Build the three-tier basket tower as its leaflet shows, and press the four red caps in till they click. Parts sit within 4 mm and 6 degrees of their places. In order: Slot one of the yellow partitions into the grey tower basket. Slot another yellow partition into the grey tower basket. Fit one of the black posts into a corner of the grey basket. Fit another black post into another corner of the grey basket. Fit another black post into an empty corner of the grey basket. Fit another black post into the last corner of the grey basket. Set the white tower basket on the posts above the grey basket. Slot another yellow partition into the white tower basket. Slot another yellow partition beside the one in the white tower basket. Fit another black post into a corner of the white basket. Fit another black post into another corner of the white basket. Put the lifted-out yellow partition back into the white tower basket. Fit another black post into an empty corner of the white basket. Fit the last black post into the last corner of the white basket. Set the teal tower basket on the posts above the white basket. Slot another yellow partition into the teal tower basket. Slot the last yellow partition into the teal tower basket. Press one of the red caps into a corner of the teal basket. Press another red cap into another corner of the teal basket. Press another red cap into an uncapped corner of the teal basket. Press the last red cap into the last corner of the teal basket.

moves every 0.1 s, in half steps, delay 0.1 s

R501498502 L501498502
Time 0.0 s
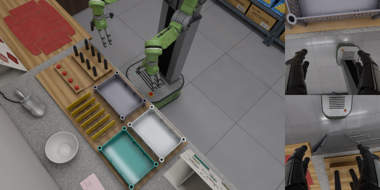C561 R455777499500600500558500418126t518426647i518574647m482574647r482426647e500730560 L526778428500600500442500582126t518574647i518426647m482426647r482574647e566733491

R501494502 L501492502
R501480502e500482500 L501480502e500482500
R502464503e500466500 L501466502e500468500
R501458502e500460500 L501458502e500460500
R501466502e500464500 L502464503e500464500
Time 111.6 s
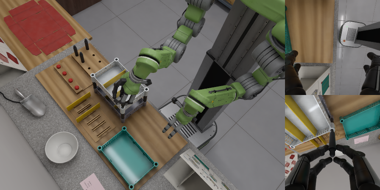C561 R489727368457589485532500405015t518485647i518516647m482510645r482491645e550718429 L561764358496600505574500567126t518591634i518408635m482409635r482592635e632722386

R501502503501500503500m500501500
R501506503
R501510503499500502500
R501512503
R501514503t500504498i500494498m500499500r500501499
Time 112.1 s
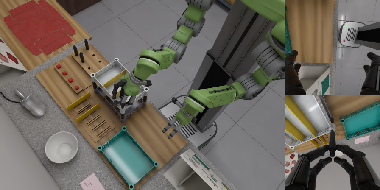C561 R489730368456589486532500405015t518485647i518516647m482511645r482490645e550720430 L561764358496600505574500567126t518591634i518408635m482409635r482592635e632722386

R501514503
R501514503t500505498i500493498
R501514503t500507498i500490497m500496499r500503499
R501512503t500508497i500488496m500494498r500505498
R503510503
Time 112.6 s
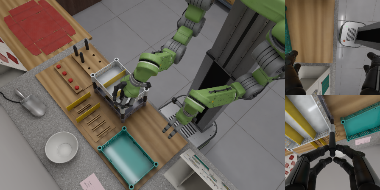C561 R489734368456589486532500405014t518485646i518515647m482507644r482493644e551722430 L561764358496600505574500567126t518591634i518408635m482409635r482592635e632722386

Rt500507497i500490496m500498499r500502499
Rt500505498i500492497m500501500r500499500
Rt500504499i500493498r500499501
Rm500502500r500499501
Rt500504499i500494498m500501500
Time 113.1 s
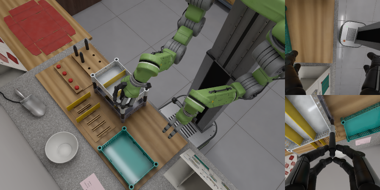C561 R489734368456589485532500405014t518485647i518515647m482508644r482492644e551723431 L561764358496600505574500567126t518591634i518408635m482409635r482592635e631722386

R501500503t500502499i500498499m500499500r500501499
Rt500500499i500501500m500499500r500500499
Rt500499500i500501500m500501500r500499500
Rt500498500i500502500m500502500r500497500
R502498501t500497500i500502500m500503500r500497500
Rt500494500i500505500m500508501r500492501
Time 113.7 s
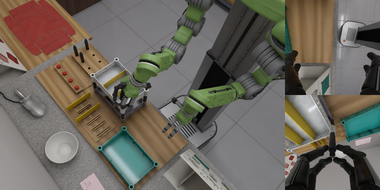C561 R489734368456589486532500405019t518483646i518518647m482510644r482490644e551723431 L561764358496600505574500567126t518591634i518408635m482409635r482592635e632722386

Rt500496500m500510502r500490502
R501498503m500509502r500491502
Rt500499500m500506501r500494501
R501484503r500496501
R501460503
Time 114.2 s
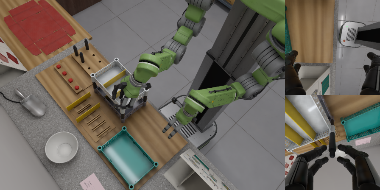C561 R489733368456589485532500405028t518478646i518522647m482520646r482480646e551722430 L561764358496600505574500567126t518591634i518408635m482409635r482592635e632722386

R499436504500504500500m500501501
R498416506500510500500
R486430525500514500500
R465478556500518500500
R452516577500520500500
